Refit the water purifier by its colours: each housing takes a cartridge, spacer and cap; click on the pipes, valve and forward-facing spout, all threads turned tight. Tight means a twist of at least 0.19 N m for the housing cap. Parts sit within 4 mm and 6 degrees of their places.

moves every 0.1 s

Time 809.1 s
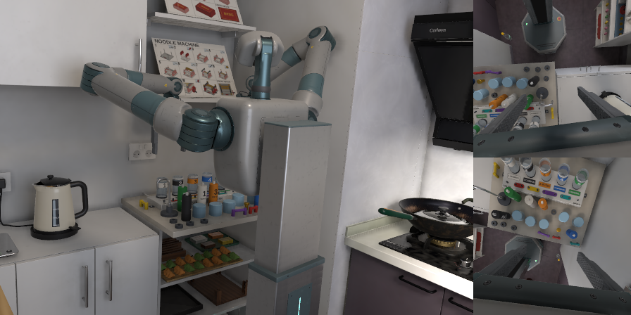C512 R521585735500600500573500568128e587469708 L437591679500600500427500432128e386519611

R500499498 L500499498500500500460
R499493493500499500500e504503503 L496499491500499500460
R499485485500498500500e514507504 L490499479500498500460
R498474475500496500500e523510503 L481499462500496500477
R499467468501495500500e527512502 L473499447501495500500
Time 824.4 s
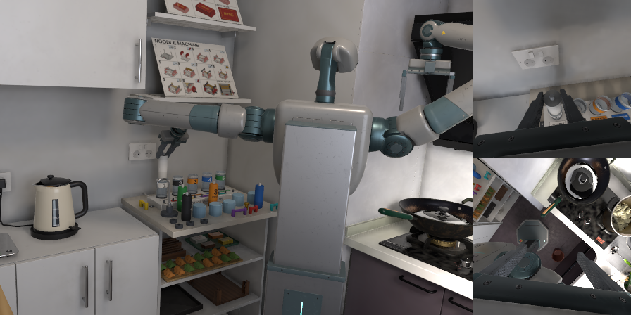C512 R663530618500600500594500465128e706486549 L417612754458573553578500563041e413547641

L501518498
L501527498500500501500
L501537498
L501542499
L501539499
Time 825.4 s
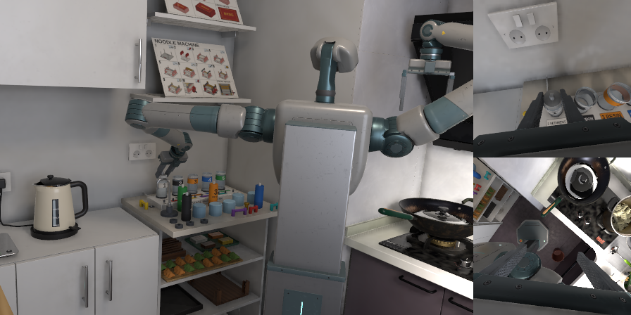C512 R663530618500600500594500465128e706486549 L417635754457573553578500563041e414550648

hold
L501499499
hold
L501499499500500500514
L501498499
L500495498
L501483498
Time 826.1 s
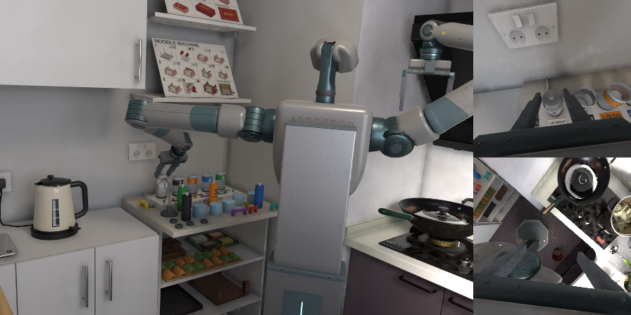C512 R663530618500600500594500465128e706486549 L417635754457573553578500563055e414550648

L502471495500501500500
L511465484499505499500e495490475
L521467471498510499500e494486461
L533475456498517498500e495482449
L542484446497522498510e497479442
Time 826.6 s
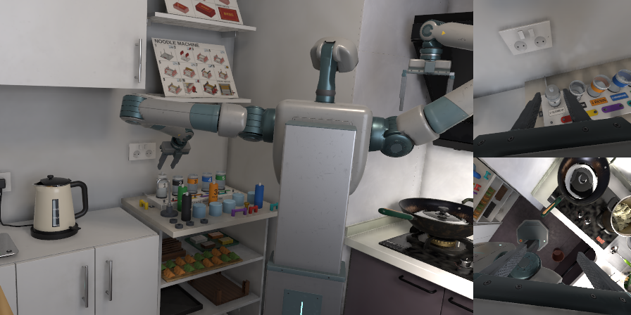C512 R663530618500600500594500465128e706485549 L425622743466575557586500551055e412545636

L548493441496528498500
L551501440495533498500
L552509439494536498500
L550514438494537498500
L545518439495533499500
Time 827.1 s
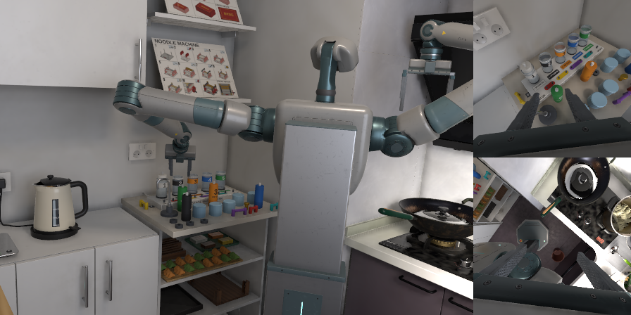C512 R663530618500600500594500465128e706485549 L446625716497580561600501504065e414533611

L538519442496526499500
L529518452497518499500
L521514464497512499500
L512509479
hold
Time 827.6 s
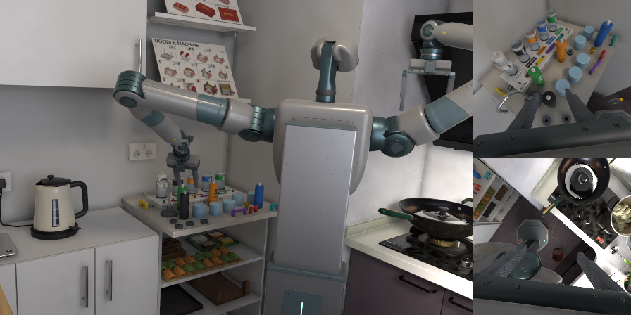C512 R663530618500600500594500465128e706485549 L456631699511582557598500481065e417526601

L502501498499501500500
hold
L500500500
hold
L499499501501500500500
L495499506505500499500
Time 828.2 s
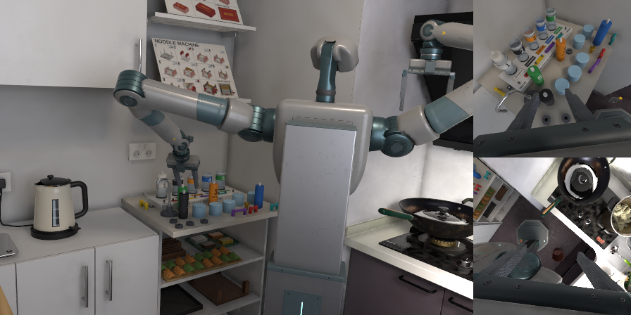C512 R663530618500600500594500465128e706485549 L456631699511582556598500481065e417525601

L491499513508500499500
L488499516510500498500
L489499515510500498500e500526482
L492499510e500520485
hold
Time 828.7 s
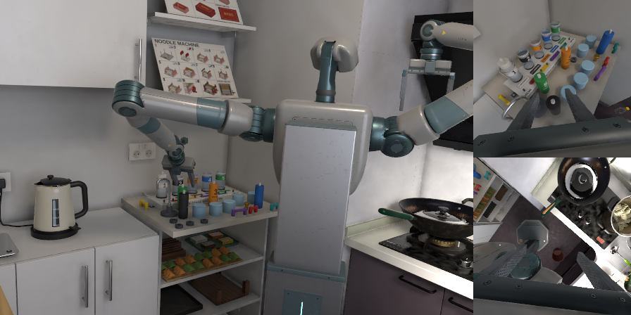C512 R663530618500600500594500465128e706485549 L452631705513574566598500481065e416534595

L500499501501500500500
hold
hold
L501510500
L501522499e498529496
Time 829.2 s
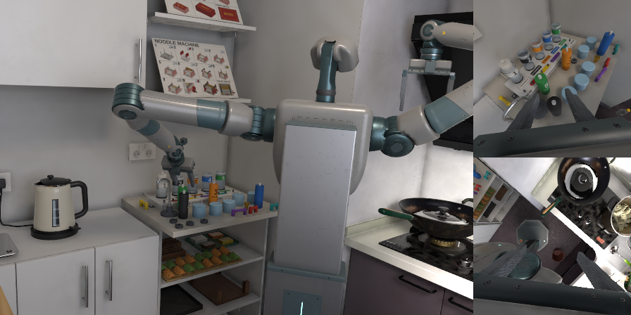C512 R663530618500600500594500465128e706485549 L452632706513573567598500481065e416536595

L501528500
L500526500
L500519500e500526496
L501513499e500520495
Le501512496
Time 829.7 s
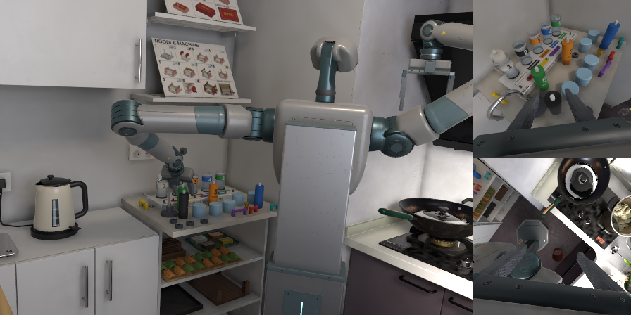C512 R663530618500600500594500465128e706485549 L452642706513573567598500481065e416549593

L501502499500500500462
hold
hold
hold
L500497500
L500485500
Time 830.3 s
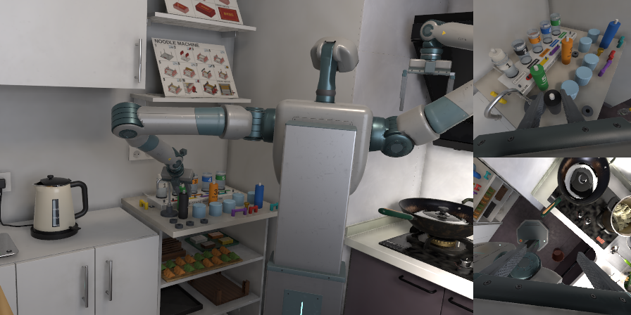C512 R663530618500600500594500465128e706485549 L452643705513573567598500481042e416550592

L500470501
L500451504500499500500
L499438509
L497432520500497500500e504448509
L494435531501496501500e502456517
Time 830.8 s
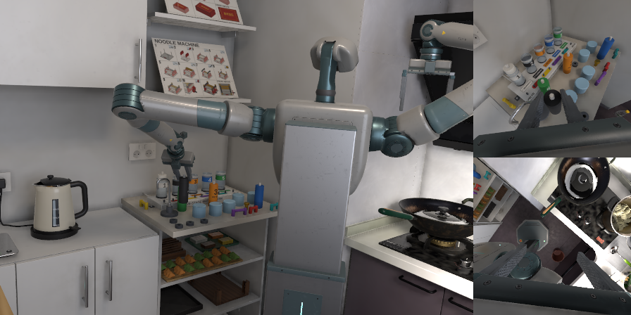C512 R663530618500600500594500465128e706485549 L451622708512574566598500482042e417532593

L490446546e498472532
L486459558501497500500
L482473567501494500500
L479485571501490500500
L479496572501485500500
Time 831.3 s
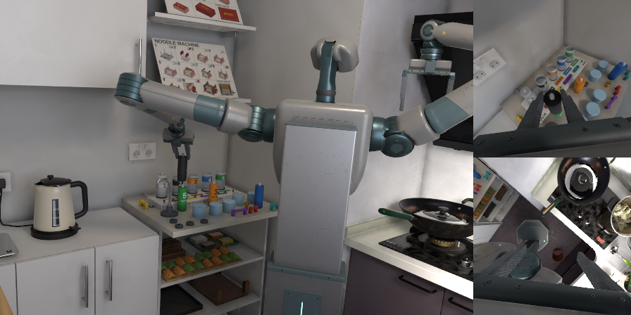C512 R663530618500600500594500465128e706485549 L445606733507574567600500490042e414528612

L480502572501482500500
L481506569502482501500
L483507565502485501500
L487507552501489501500
L491505538
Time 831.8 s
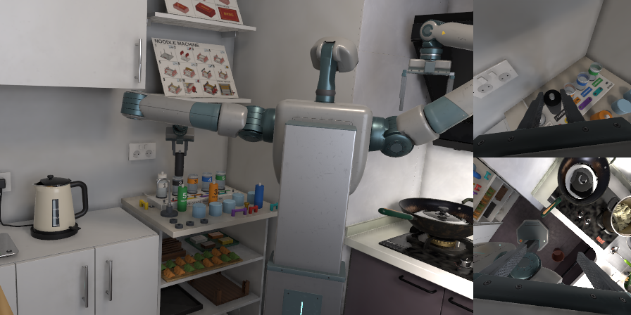C512 R663530618500600500594500465128e706485549 L437609763492574567599499513042e413542640

L495502520501497501500
hold
L500498500
hold
hold
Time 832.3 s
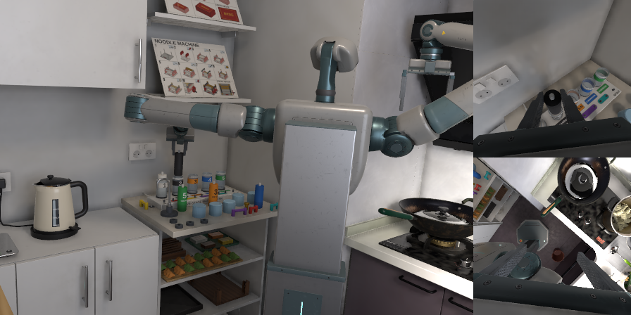C512 R663530618500600500594500465128e706485549 L436610768489573567599500515042e413545644

hold
hold
L500501498
L499503497
L499506496
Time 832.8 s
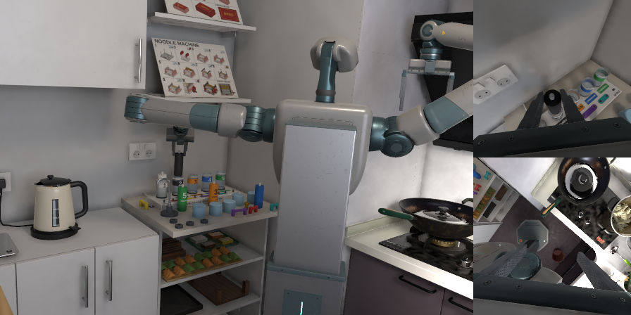C512 R663530618500600500594500465128e706485549 L436611768490573567599500515042e413545645

L500509497
L501518498
L501527499
L500537499
L500542498
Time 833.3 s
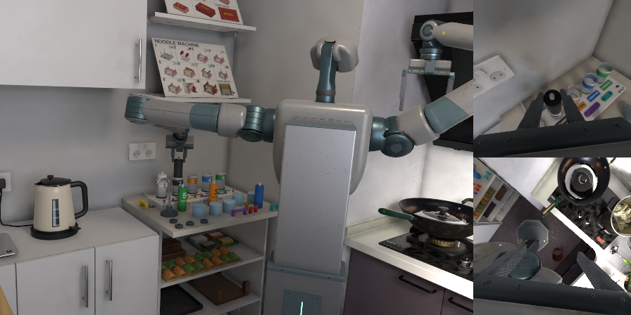C512 R663530618500600500594500465128e706485549 L435620768489573567599500515042e414546646

L501539498
L501533498
L501523498
L501515498
hold
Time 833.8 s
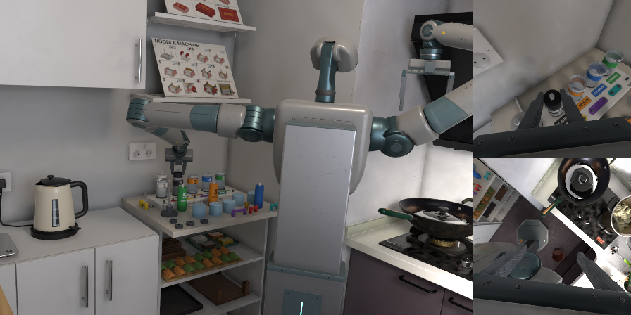C512 R663530618500600500594500465128e706485549 L435635768489573567599500515042e415550650

L501501499
hold
hold
hold
L500498499500500500513
L500495499
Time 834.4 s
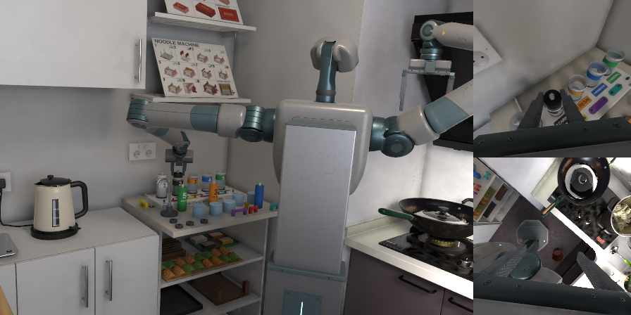C512 R663530618500600500594500465128e706485549 L435635768489573567599500515043e415550650

L500484499
L503472498500499500500
L513467495500496500500
L527471491500493500500
L544482486500488500500
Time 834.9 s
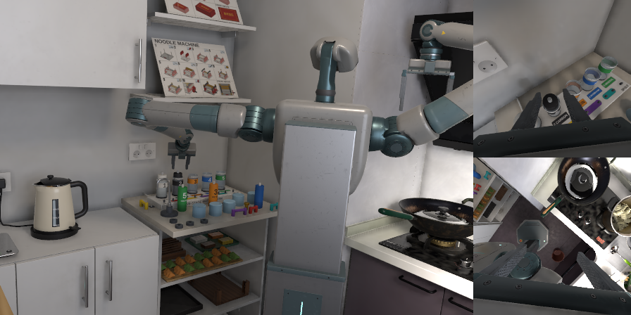C512 R663530618500600500594500465128e706485549 L438627767488573567598500518055e414548649

L557492483500484500510
L564503480500479500500
L564509480500476500500
L562513480500475500500e530538567
L558515481500477500500e536539567
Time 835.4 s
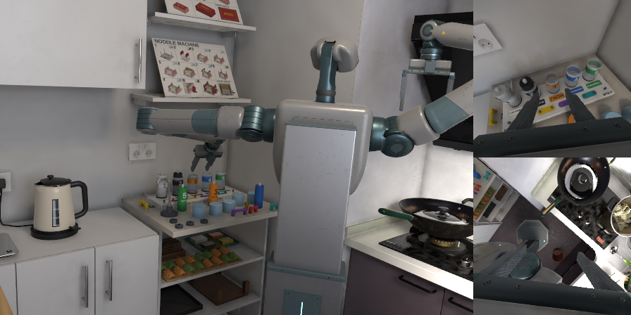C512 R663530618500600500594500465128e706485549 L465627758468573560588500548065e421560667

L548512484500483501500
L537509487500488501500
L521505492
L509502496500497500500
hold
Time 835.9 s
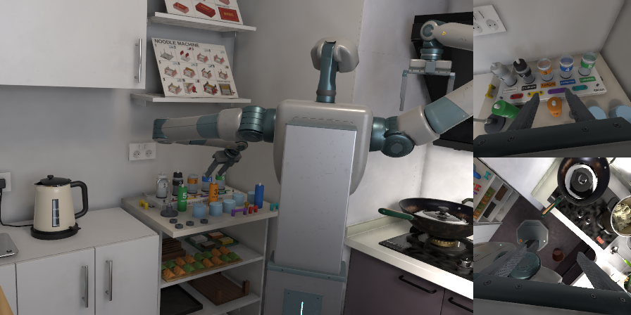C512 R663530618500600500594500465128e706486549 L480631754457573553578500563065e432570684

hold
hold
hold
hold
L501511499
